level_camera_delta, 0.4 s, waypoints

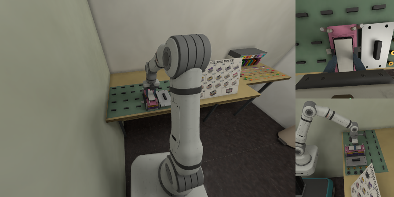R 23 528 562, 0 100 0, 98 0 20, 47. Camera 1456, 0 72 70, 100 0 0

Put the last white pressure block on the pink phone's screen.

R500500500500500500515
